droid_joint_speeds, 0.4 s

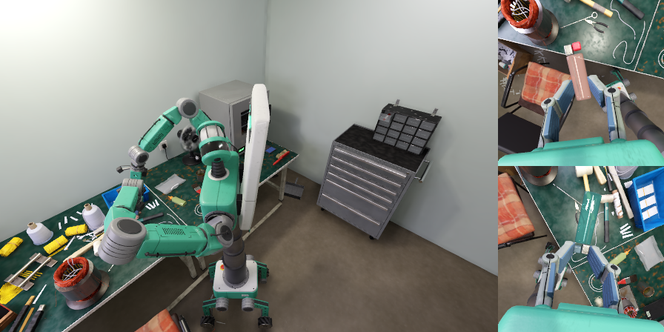R joints 152 1 34 102 -35 -41 43, 521 -73 498, 33 5 -94, 17 -99 0, 22. L joints 139 32 61 120 108 62 -118, 446 135 503, 33 -11 -94, -30 -95 0, 23. Torso joints 426. Base. Camera -116 836 1351, 1 -79 -61, -100 -1 -1

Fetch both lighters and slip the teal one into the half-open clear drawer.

[0.37, -0.05, 0.21, -0.13, 0.30, -0.47, 0.16, 1.00, 0.38, 0.23, 0.08, -0.13, 0.36, 0.49, 0.00, 1.00, 0.000, 0.000, 0.000, 0.000]
